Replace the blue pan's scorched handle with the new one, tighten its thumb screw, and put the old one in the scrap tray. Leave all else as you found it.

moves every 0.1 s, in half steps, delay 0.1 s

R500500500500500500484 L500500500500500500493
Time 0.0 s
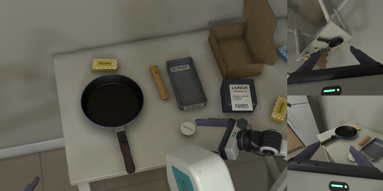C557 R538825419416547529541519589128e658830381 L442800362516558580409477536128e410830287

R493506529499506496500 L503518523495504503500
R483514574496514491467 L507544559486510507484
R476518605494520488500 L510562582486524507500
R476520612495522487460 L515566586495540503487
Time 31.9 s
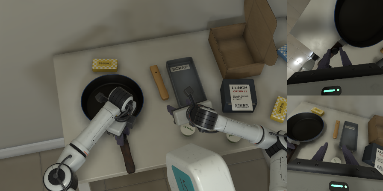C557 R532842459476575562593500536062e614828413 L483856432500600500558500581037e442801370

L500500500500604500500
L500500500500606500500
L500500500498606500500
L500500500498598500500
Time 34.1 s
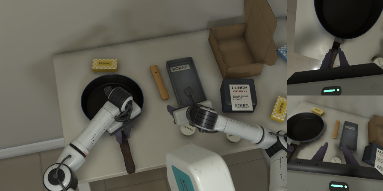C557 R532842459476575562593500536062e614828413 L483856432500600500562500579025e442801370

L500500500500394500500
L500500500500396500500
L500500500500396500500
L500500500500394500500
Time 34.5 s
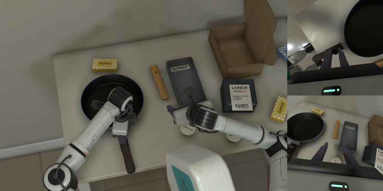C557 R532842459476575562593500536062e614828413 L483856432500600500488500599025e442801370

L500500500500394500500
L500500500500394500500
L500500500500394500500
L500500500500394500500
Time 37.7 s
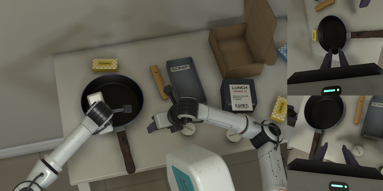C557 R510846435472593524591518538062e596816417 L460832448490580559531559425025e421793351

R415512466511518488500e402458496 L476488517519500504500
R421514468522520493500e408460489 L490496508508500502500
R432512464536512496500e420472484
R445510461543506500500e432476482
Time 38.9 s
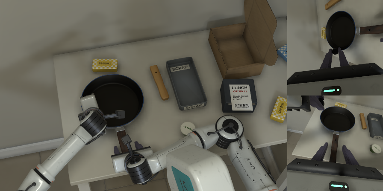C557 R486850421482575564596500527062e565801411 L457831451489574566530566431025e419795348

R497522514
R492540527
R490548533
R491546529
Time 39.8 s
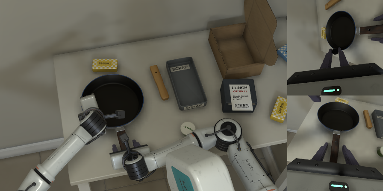C557 R484861428482575564596500527062e566807412 L457831451489574566530566431025e419795348

R500500500500500500460
hold
R500500500500500500460
R500500500500500500468
hold
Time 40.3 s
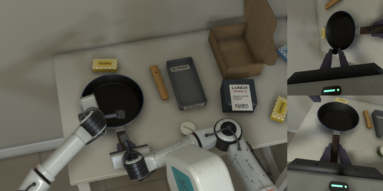C557 R484861428482575564596500527030e566807412 L457831451489574566530566431025e419795348

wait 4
R503500486498500500500
R507500471494500499500
R513500454
R517500444
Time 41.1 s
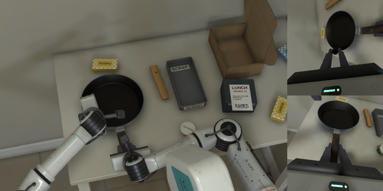C557 R485861423482576562596500527030e566807411 L457831451489574566530566431025e419795348

R518500439e489490495
R516500440e483474492 Le500496500
R510500463e485476493
Re495490497
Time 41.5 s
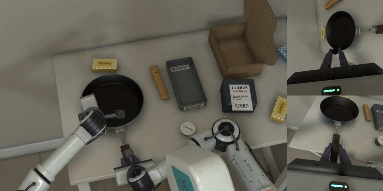C557 R488861411482576562596500528030e563803410 L457831451488574566530566431025e419794348

R502500500
hold
R502494500
R508474508
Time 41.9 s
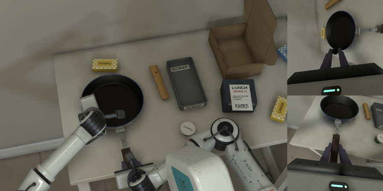C557 R489860410482577562596500527030e563803410 L457831451489574566530566431025e419795348

R517456522e525458508
R534466547e550452516
R548492568e571474522
R554504578
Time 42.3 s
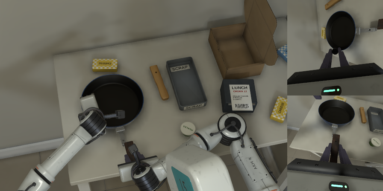C557 R494854418483576562596500527030e573796414 L457831450489574566530566431025e419795348

R555506580
R555506580
R553506580
R552508578
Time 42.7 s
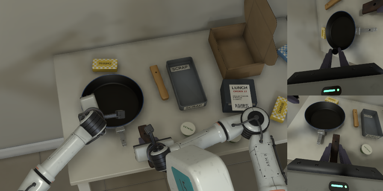C557 R506855435482577562596500527030e591797417 L457831451489574566530566431025e419795348

R549512571
R535532551
R518550527
R506546510
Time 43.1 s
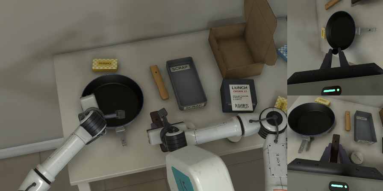C557 R515861448482577562596500527030e601801418 L457831451489574566530566431025e419795348

R502530502500500500520
R500514500
hold
hold
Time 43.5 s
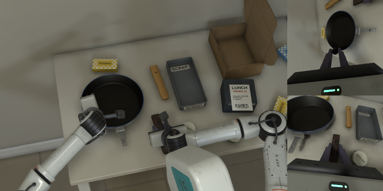C557 R516867449482577562596500527030e601804418 L457831451489574566530566431025e419795348

hold
hold
hold
hold
R506472491e502480498
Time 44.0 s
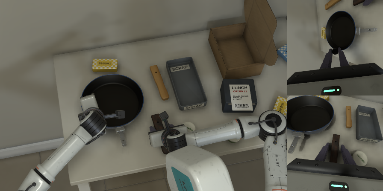C557 R516866449482577562596500527050e601804418 L457831451489574566530566431025e419795348

R509448490502500500503e507466497
R507456524
R503480568502498500500
R499494592504498501500
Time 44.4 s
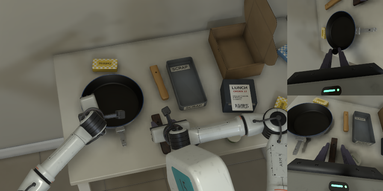C557 R517858455482576563596500528053e604799417 L457831451489574566530566431025e419794348

R499496596
R499494596506498501500
R500494597506498501504e494504501
R500494597505498503500e487502501
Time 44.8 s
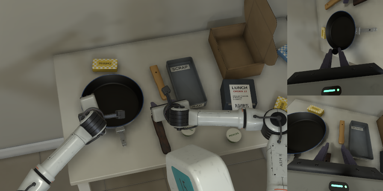C557 R517857476481574565596499529057e603800418 L457831451488574566530566431025e419795348

R498494598505498503500e481506502
R498494598506498501500e473510502
R498494590506498501500e467510503
R500498555
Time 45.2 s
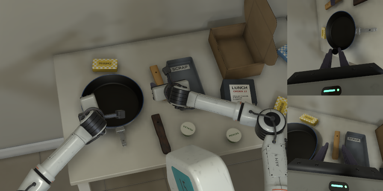C557 R517856497480572567595500530057e597802418 L457831451488574566530566431025e419795348

hold
hold
R498500500
hold
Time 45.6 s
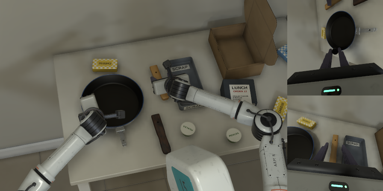C557 R517856499479571567595500530057e597802418 L457831451489574566530566431025e419795348

R499504504
R495520513
R490538526
R489546532
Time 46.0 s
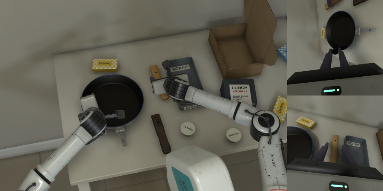C557 R516860502479571567595500530057e594805418 L457831451488574566530566431025e419795348

R489542530
R494524519
hold
R500502500
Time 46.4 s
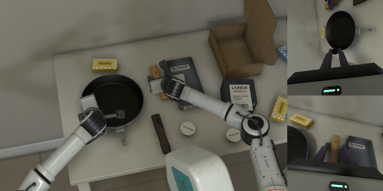C557 R514866507479571567595500530057e589808418 L457831451489574566530566431025e419795348

R500502500502500500460
R500502500500500500460
R500500500500500500460
R500498500500500500460
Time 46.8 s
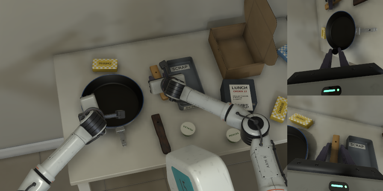C557 R514866507479571567595500530030e589809418 L457831451489574566530566431025e419795348

R500500500500500500469
hold
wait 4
R501460488
R498424471
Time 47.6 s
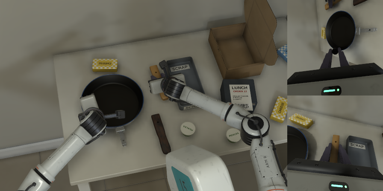C557 R514863506479571568595500530030e590807418 L457831451489574566530566431025e419795348

R492426445
R483452422
R475466410
R474470406e507470497
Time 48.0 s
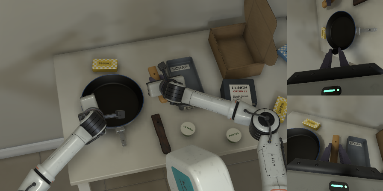C557 R511851490479570568595500530030e595800418 L457831451489574566530566431025e419795348

R473472404500502500500e497472497
R473478402e493474496
R473484402498502500500
R474488400
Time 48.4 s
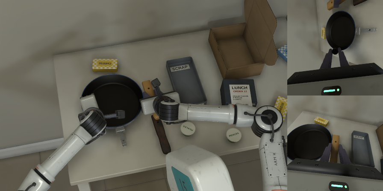C557 R505846469479570568596500529030e594794417 L457831451489574566530566431025e419795348

R472494399
R472498399
R472504399498502500500
R472510399
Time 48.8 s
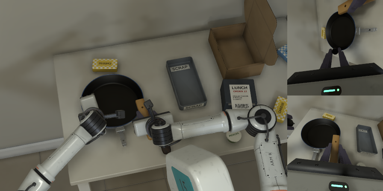C557 R499845447480571568596500528030e587792416 L457831451489574566530566431025e419795348

R471516401500502500500
R473520402e436500485
R475524402e433498480
R474526406498502498500e429508478
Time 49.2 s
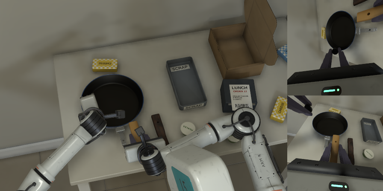C557 R494849425480570568596500527030e573792413 L457831451488574566530566431025e419795348

R475530412e432516476
R477532423
R486538456
R492542490
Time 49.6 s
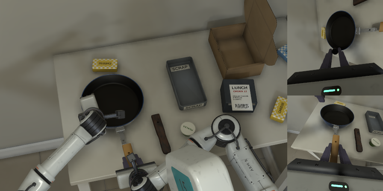C557 R489856410482571568596499526030e561796408 L457831450488574566530566431025e419795348

R495528503500500502500
hold
hold
hold
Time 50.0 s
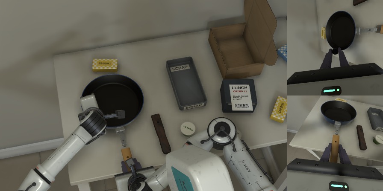C557 R488860410481571568596500526030e560798408 L457831451489574566530566431025e419795348

R498498508
R496498516
R496498519
R496498519
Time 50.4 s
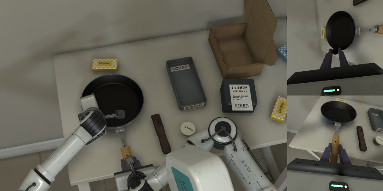C557 R488860413481571568596500526030e561798409 L457831451489574566530566431025e419795348

R496498519
R496500519
R497500512
hold
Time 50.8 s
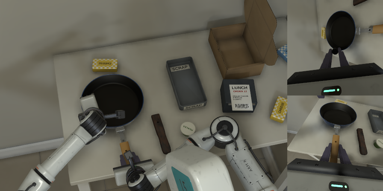C557 R487860417481571568596500526030e562798409 L457831451489574566530566431025e419795348

hold
R494500519
R489500539
R487500546
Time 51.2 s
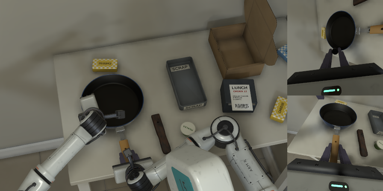C557 R486860421482571568596500526030e563798410 L457831451489574566530566431025e419795348

R488500542
R492500533
R495500523500500500525
hold
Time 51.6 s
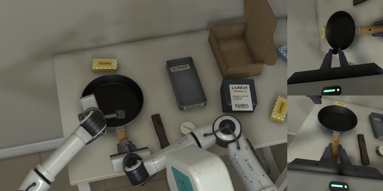C557 R484860428482571568596500526030e564799411 L457831451489574566530566431025e419795348

hold
hold
hold
R498500500
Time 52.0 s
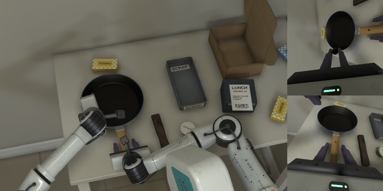C557 R484860429482571568597500526055e564799411 L457831451489574566530566431025e419795348

hold
hold
R500500500
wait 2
R514470483
R531446470502500500503 L505502497496500499500
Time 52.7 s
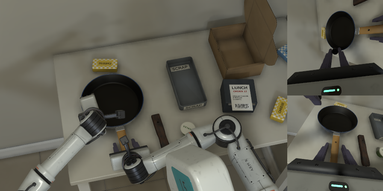C557 R484859428482571568597499526055e565797411 L457831451489574566530566431025e419795348

R559462495 L532514477474498496500
R583494531504500501505 L563526457449496490500
R597512551504500501500e597494526 L580532448437494490500
R595516551504500501507 L580530447437494490500
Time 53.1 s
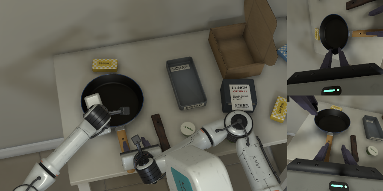C557 R498853430481569570596500527058e581794415 L466835444492589545535545418025e429791358

R586512546504500501500 L571524449443496489500
R577510542 L562520455451496489500
R553508529502500500500 L544514467465498492500
R529504515 L525506481481498496500
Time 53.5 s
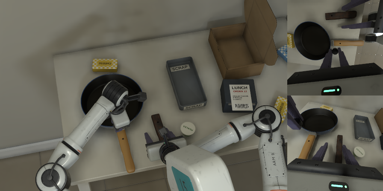C557 R516856439480567571596500527062e599795417 L480840434498600506539506408025e443790369

R513502507 L510502492
L502500498498500500500
hold
hold
